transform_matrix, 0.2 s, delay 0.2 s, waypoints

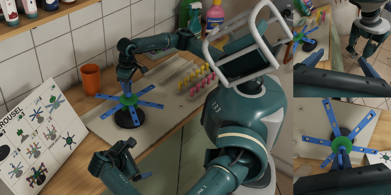R 496 -195 186, 2 -1 -100, 12 99 -1, 7. L 348 174 185, -37 -71 -59, -65 66 -38, 110. Base. Camera 138 927 1091, 19 -75 -63, -97 -24 0
right matrix: -0.993 0.119 0.019 0.496 0.119 0.993 -0.015 -0.195 -0.021 -0.012 -1.000 0.186; gripper: 0.007
left matrix: -0.661 -0.652 -0.371 0.348 -0.247 0.656 -0.713 0.174 0.709 -0.380 -0.595 0.185; gripper: 0.110
base: 0.000 0.000 0.000

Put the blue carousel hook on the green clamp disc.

right matrix: -0.513 0.858 -0.008 0.496 0.858 0.513 -0.023 -0.196 -0.016 -0.019 -1.000 0.184; gripper: 0.000
left matrix: -0.661 -0.652 -0.371 0.347 -0.247 0.656 -0.713 0.174 0.709 -0.379 -0.595 0.184
